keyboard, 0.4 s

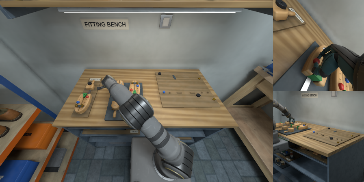R -172 564 496, 0 100 0, 0 0 100, 8, tips 14 24 91, 15 51 93, 6 38 53. Base. Head 0 49. Camera 622, 0 76 65, 100 0 0

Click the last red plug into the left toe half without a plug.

> r1 z2 thumb -1 -11 4 index -2 11 5
